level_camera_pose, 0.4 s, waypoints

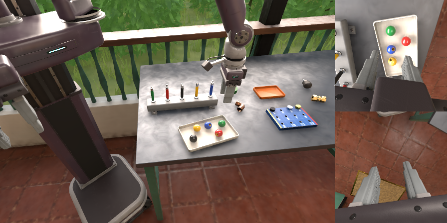R -271 228 207, 0 100 0, 76 0 65, 41. L 198 413 525, 0 100 -1, -3 -1 -100, 43. Camera 588, -3 68 73, 100 4 0
R432557302500600500576500565041 L549603381500600499497499400043

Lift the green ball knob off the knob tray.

R432580302 L550630382
